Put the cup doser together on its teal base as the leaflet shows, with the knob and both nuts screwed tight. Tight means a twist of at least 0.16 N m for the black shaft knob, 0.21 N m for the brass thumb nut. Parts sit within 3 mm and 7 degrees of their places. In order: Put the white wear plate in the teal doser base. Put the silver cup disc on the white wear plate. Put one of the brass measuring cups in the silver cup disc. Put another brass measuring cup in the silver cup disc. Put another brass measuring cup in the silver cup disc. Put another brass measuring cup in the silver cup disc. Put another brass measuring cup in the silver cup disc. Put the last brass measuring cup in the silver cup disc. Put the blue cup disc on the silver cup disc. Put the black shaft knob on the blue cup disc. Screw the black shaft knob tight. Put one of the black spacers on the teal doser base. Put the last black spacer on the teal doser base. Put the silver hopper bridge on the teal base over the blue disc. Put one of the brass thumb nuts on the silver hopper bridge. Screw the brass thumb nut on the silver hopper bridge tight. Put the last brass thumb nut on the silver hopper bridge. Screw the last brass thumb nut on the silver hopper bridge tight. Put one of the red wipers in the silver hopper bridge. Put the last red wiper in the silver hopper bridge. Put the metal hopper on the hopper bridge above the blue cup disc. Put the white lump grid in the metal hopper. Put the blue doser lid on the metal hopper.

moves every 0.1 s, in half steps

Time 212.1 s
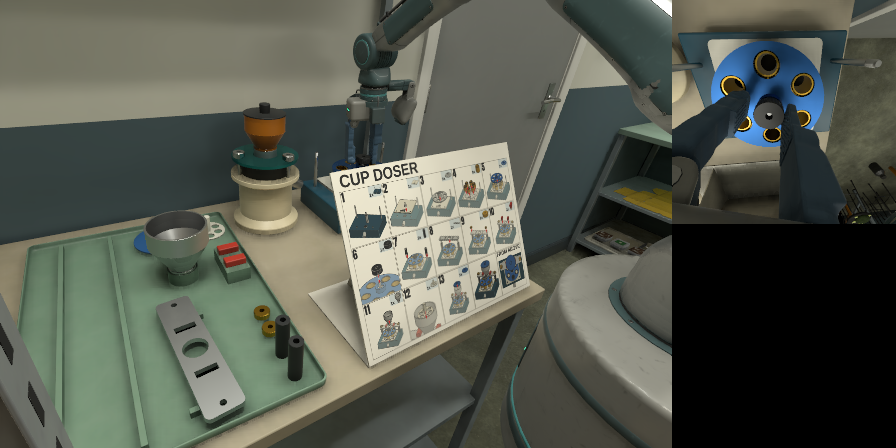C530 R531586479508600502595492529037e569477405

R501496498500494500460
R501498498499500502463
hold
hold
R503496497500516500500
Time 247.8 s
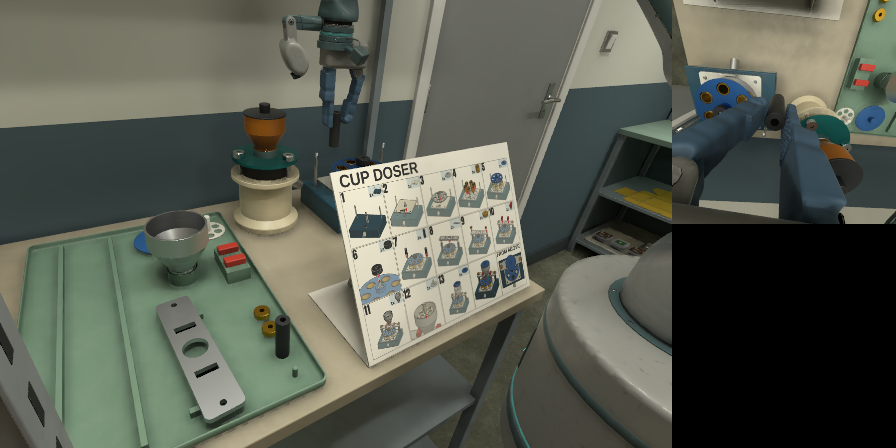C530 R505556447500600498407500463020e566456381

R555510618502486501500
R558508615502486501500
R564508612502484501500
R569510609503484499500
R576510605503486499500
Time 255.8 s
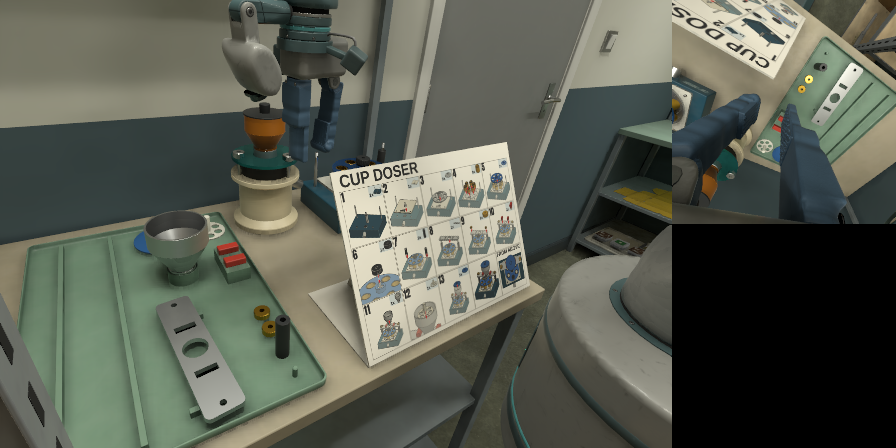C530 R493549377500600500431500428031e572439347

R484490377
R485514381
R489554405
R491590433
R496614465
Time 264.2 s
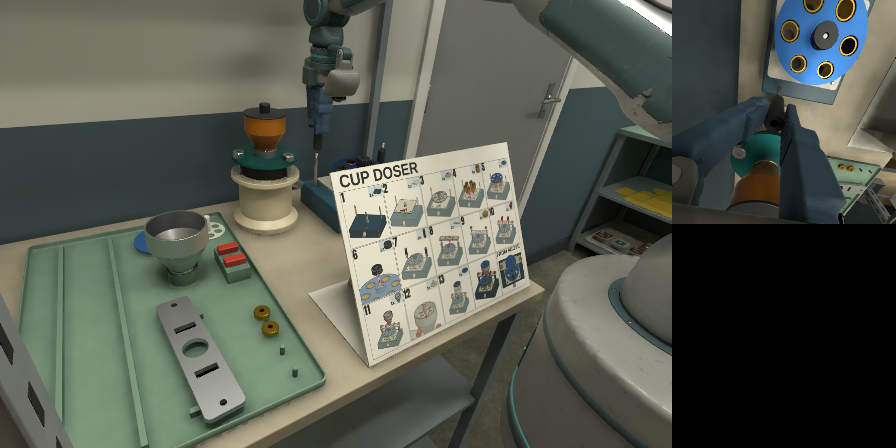C530 R498568472500600500547500412021e558482400

R504498497
hold
hold
hold
hold
hold
R502498496
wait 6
R501504498
R501510498
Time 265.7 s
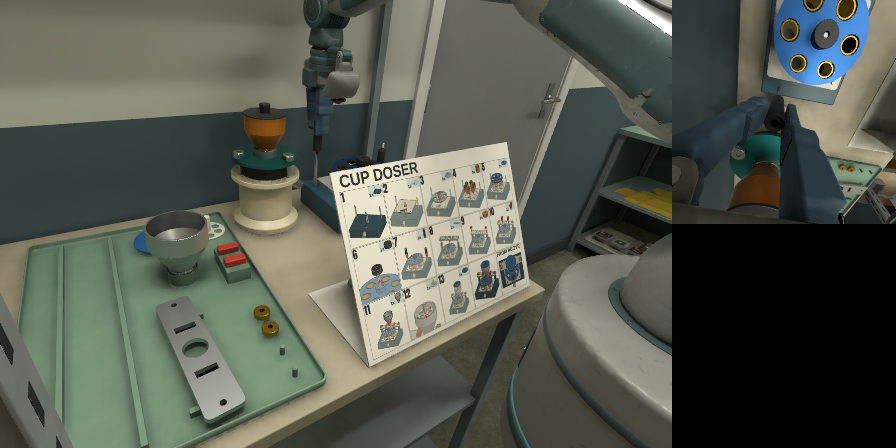C530 R498569471500600500547500412021e557482400

R501514498
R503510499
R504504497
R504500497
hold
hold
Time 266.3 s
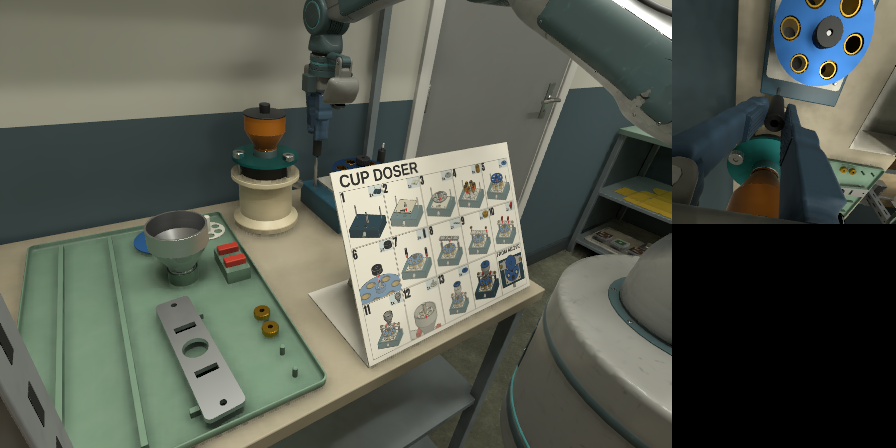C530 R498572471500600500547500412021e557483400

R501510498
R503524499
R503542499
R503550499
R502556496
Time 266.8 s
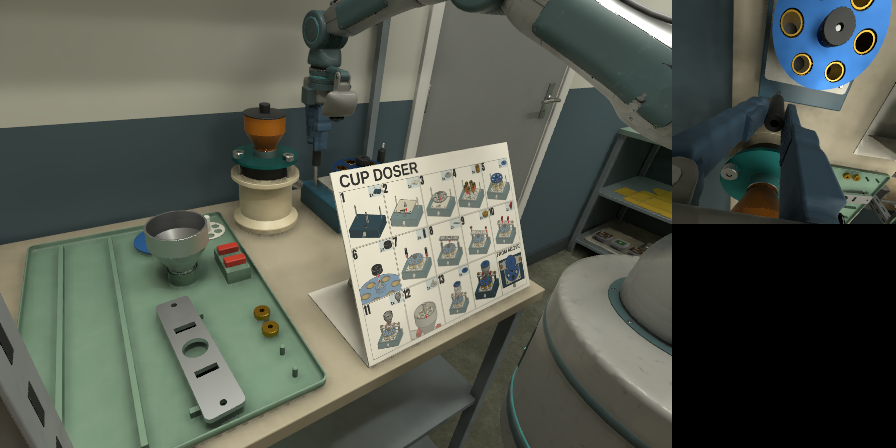C530 R498580472500600499547499412021e556486402

R502554496
R502548496
R503540499
R501526498
R504514497
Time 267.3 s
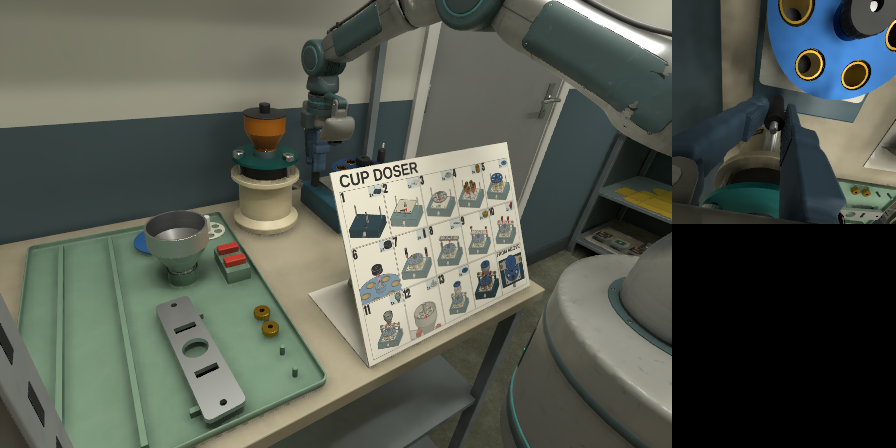C530 R498593471500600500547499412021e554492403

R504504497
hold
hold
R501498498500500500514
R501498498500500500508
R501496498
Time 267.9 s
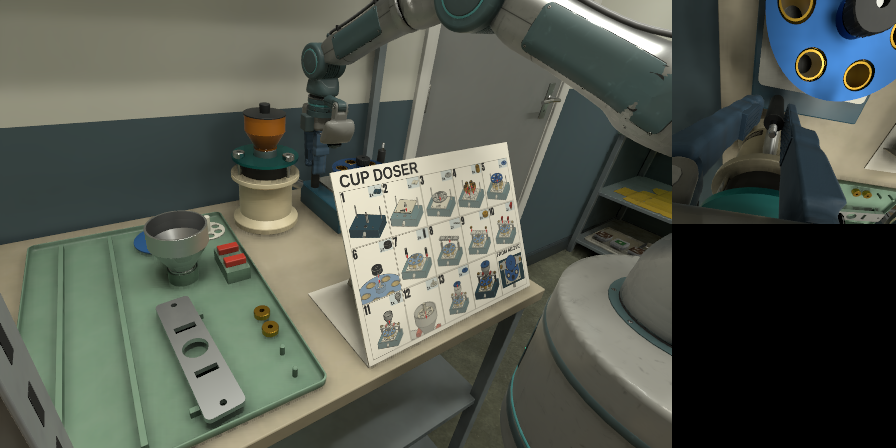C530 R498593471500600500547499412029e554492403

hold
hold
hold
R504482497
R504462497
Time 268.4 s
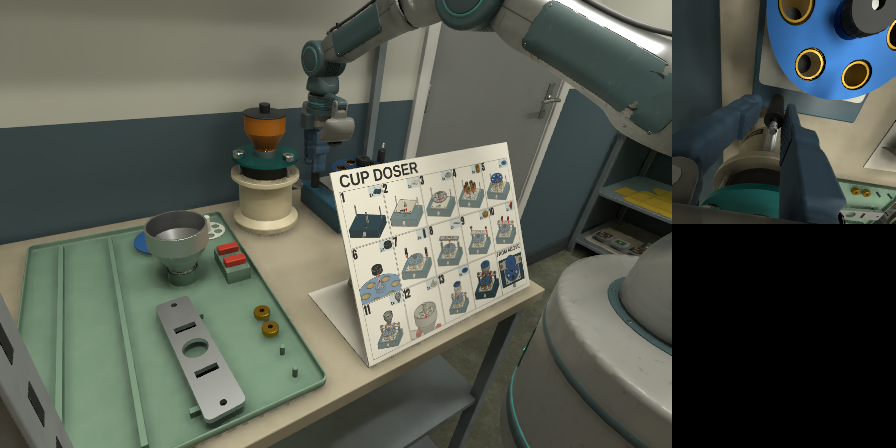C530 R498591471500600500547500412029e554491403

R504436497500502500500
R504418497500504500500
R501396498500512500500
R502386492499522502500
R499394464499530502500
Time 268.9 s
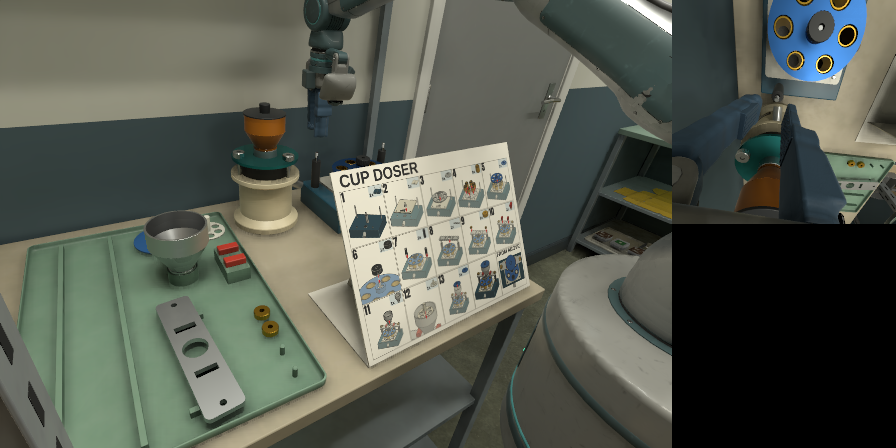C530 R498567470499600500536500407029e558481400

R499418430497534501534
R495460399497532501500
R495498384498530501500
R494518376498528502500
R492520375496528501500
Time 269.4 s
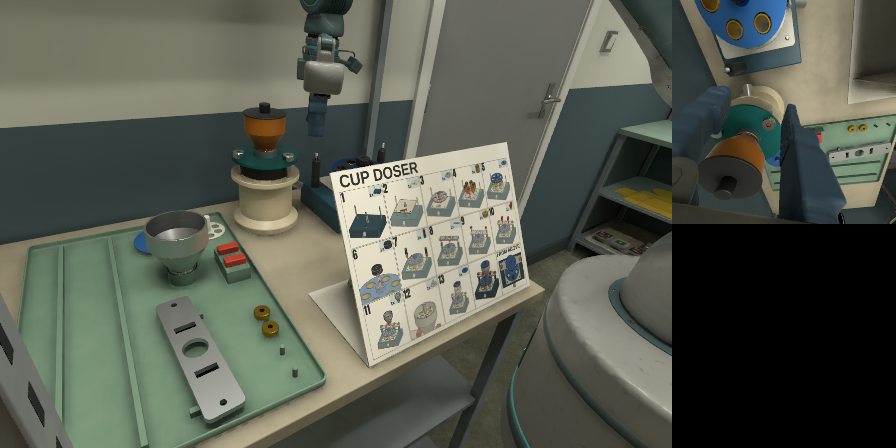C530 R496562442497600499508499400063e561462384

R487518376496528502500
R484520377496526500500
R480520378496526500500
R478520379496528502500
R474518380496528502500
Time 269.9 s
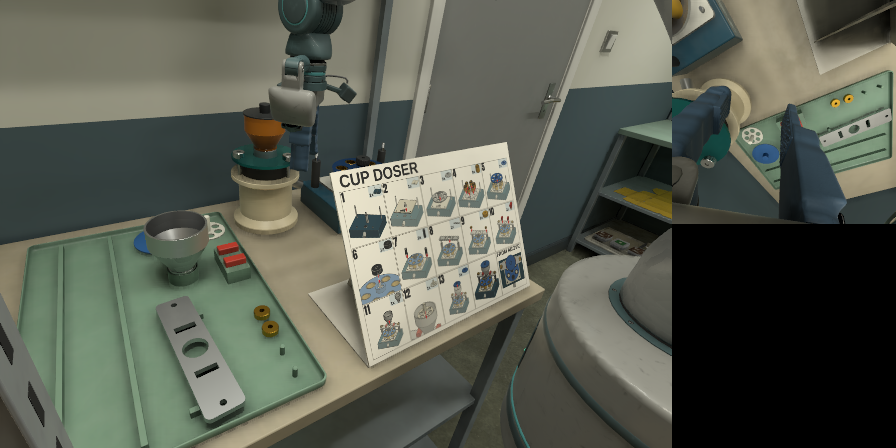C530 R490568410496600497482497402063e560453369

R473518379496526501500
R471520379496526501500
R469520382496526501500
R466518383496528501500
R464518383496528501500
